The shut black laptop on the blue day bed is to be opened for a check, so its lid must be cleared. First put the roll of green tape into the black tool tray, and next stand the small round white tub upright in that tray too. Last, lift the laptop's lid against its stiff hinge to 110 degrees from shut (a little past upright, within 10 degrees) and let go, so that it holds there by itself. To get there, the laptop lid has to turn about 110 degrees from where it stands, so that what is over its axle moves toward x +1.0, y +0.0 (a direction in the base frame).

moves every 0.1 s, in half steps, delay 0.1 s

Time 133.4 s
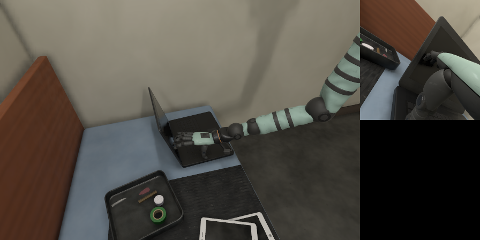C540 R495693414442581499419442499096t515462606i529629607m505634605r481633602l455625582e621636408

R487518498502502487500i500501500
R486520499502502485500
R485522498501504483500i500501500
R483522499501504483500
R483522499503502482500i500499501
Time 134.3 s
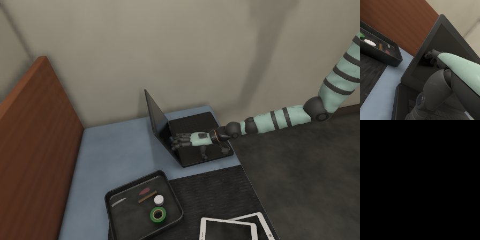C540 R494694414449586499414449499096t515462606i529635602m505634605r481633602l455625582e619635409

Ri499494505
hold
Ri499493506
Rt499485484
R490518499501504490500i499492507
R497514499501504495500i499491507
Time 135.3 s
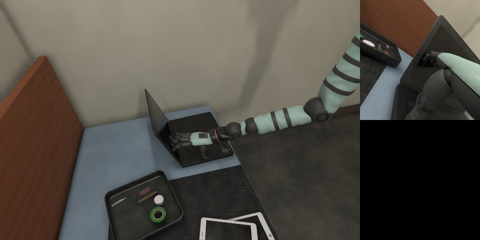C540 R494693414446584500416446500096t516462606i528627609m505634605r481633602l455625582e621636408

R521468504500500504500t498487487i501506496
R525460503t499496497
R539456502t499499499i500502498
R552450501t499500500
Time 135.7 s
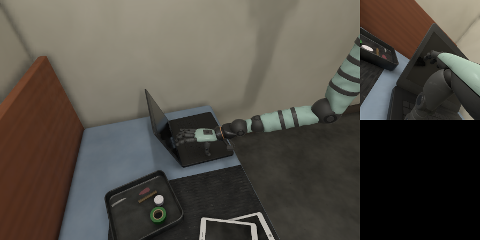C540 R499687415444583500417444500096t516462606i529632605m505634605r481633602l455625582e629637407

R560444503
R566438505
R569436505
R569438505
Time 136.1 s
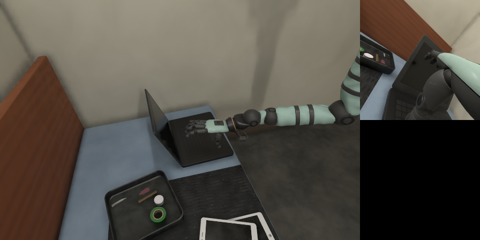C540 R514673415444583500417444500096t515462607i529632604m505634605r481633602l455625582e648638403

R563446504
R549456503
R536468502
R523478503
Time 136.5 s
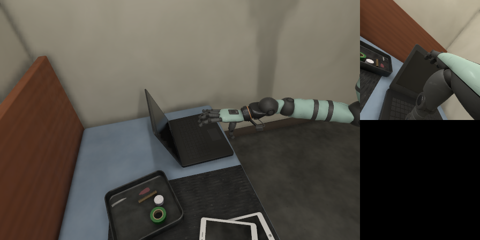C540 R526662416444583500417444500096t515462607i529632604m505634605r481633602l455625582e656637400

R513488502
R505496501
hold
R500500500
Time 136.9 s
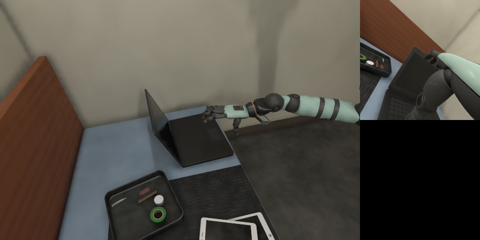C540 R529659416444583500417444500096t515462607i529632604m505634605r481633602l455625582e659636398

hold
hold
hold
hold
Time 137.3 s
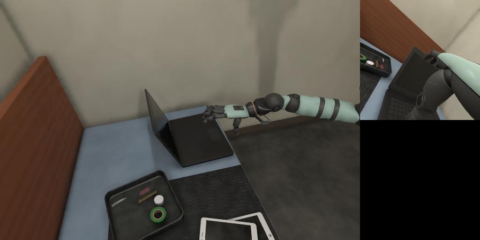C540 R529659416444583500417444500096t515462607i529632604m505634605r481633602l455625582e659636398

hold
hold
hold
hold
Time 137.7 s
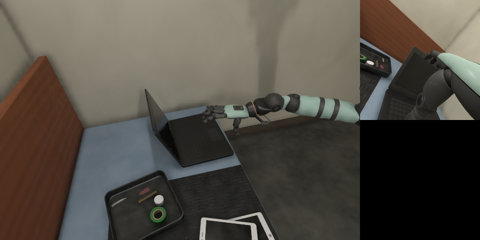C540 R529659416444583500417444500096t515462607i529632604m505634605r481633602l455625582e659636398

done
